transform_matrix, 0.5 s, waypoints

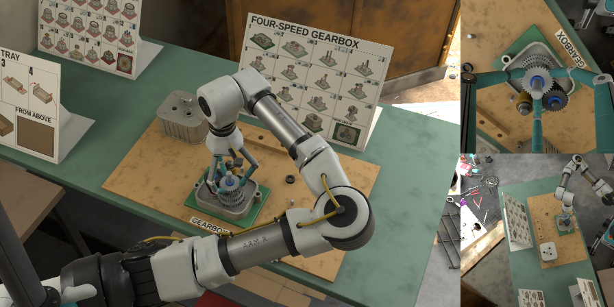R 372 -433 111, 0 -1 -100, 39 92 -1, 44, tips 0 -28 198, 24 15 199, -25 15 199. Base. Camera -397 -289 1157, 63 -13 -77, -27 -96 -7
matrix: -0.920 0.391 -0.002 0.372 0.391 0.920 -0.008 -0.433 -0.002 -0.008 -1.000 0.111; gripper: 0.044; thumb: 0.000 -0.028 0.198; index: 0.024 0.015 0.199; middle: -0.025 0.015 0.199
base: 0.000 0.000 0.000

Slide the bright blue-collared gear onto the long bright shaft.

matrix: -0.921 0.391 -0.002 0.371 0.391 0.921 -0.009 -0.438 -0.002 -0.009 -1.000 0.129; gripper: 0.051; thumb: 0.000 -0.031 0.199; index: 0.027 0.016 0.199; middle: -0.028 0.017 0.199
